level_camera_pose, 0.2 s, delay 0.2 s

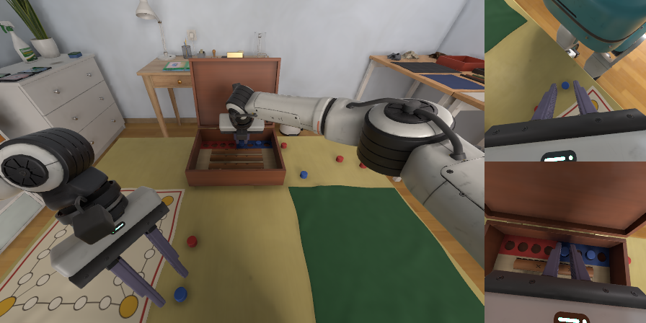R -3 396 563, -1 82 58, 100 0 1, 20. L -127 370 95, 35 91 -24, -57 0 -82, 40. Base. Head 0 42. Camera 432, 0 67 74, 100 0 0
R499599391499582558600500501020 L468593274535591476443500418040 B500500500 E500500

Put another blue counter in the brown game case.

R499600391500582558600500501000 L468593274535591476444500417040
